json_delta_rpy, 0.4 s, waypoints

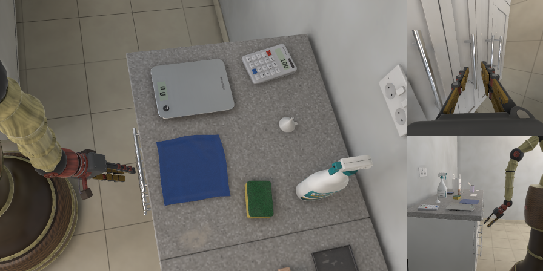R 513 -78 88, 63 0 -78, -78 0 -63, 34. Camera 534 -436 1315, 19 33 -92, 97 -20 12

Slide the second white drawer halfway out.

{"arm": {"position": {"x": 49.2, "y": 7.0, "z": -52.4}}}
